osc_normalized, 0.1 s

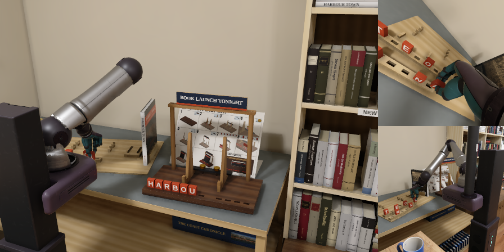R 463 183 86, 1 0 -100, 97 24 1, 11, tips 15 33 123, 24 59 126, 6 59 125, -10 40 63, -21 39 57. Base. Camera -788 -826 802, 86 35 -36, 38 -93 -1

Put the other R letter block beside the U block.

[-0.015, -0.131, 0.047, -0.001, -0.001, -0.009, 1.00, 0.000, 0.000, 0.000, -0.003, -0.006, -0.007, 0.000, 0.000, 0.000, 0.000, 0.000, 0.000, 0.000, 0.000, 0.000, 0.000, 0.000, 0.000]
